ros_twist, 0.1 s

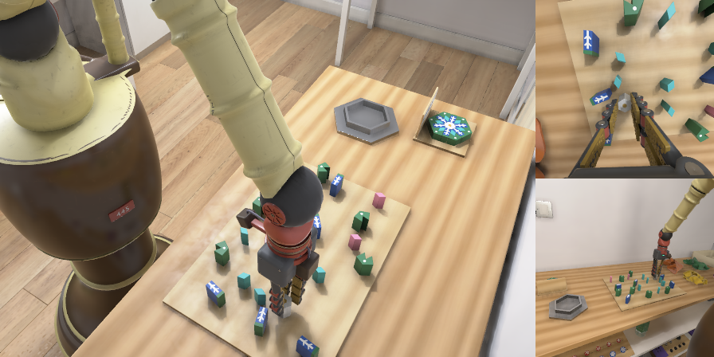R 614 80 55, 0 -1 -100, -15 99 -1, 24. Camera 855 -209 773, -47 48 -74, 71 70 1

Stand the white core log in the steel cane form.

twist: {linear: {x: -0.001, y: 0.005, z: 0.030}, angular: {x: 0.00, y: 0.00, z: 0.00}}
gripper: {position: 0.000}
